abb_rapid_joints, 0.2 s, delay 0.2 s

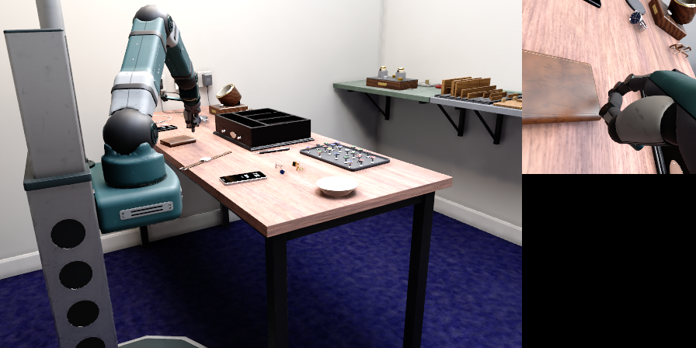R joints -61 41 84 22 0, 367 587 48, -3 -6 -100, 48 87 -7, 0, tips 33 78 94, 29 112 119, 5 40 64. Torso joints 469. Base. Camera -80 -1011 419, 39 87 -31, 91 -42 -3
MoveAbsJ [-61.1,40.8,84.1,21.9,-0.1], vmax, fine, tool0;
g_MoveTo 0.0;
Set_thumb [32.8,78.1,94.3];
Set_index [29.3,111.7,119.3];
Set_middle [5.3,40.0,63.9];
Set_torso [469.0];
Set_base [0.0,0.0,0.0];

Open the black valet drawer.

MoveAbsJ [-61.1,37.5,82.0,27.4,0.0], vmax, fine, tool0;
Set_thumb [32.7,78.1,94.3];
Set_index [28.5,110.3,121.1];
Set_middle [5.3,39.6,64.0];
